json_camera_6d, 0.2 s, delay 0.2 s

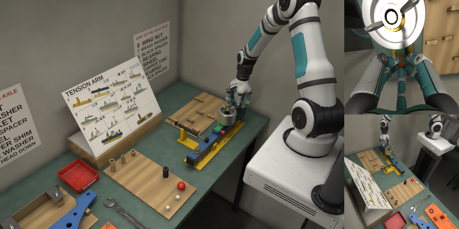R 315 -46 1413, -6 81 58, 17 -56 81, 17, tips 0 -17 146, 17 -5 147, 10 14 146, -10 13 146, -16 -4 147. Base. Camera 953, 2 -79 -61
{"arm": {"position": [0.315, -0.046, 1.413], "rotation": [-0.984, -0.147, 0.104, 0.169, -0.561, 0.810], "gripper": 0.017, "thumb": [0.000, -0.017, 0.146], "index": [0.017, -0.005, 0.147], "middle": [0.010, 0.014, 0.146], "ring": [-0.010, 0.013, 0.146], "little": [-0.016, -0.004, 0.147]}, "base": [0.000, 0.000, 0.000]}

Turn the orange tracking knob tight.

{"arm": {"position": [0.315, -0.039, 1.414], "rotation": [-0.517, -0.512, 0.686, 0.854, -0.250, 0.457], "gripper": 0.020, "thumb": [0.000, -0.017, 0.147], "index": [0.016, -0.005, 0.146], "middle": [0.010, 0.014, 0.147], "ring": [-0.011, 0.015, 0.148], "little": [-0.019, -0.010, 0.149]}, "base": [0.000, 0.000, 0.000]}
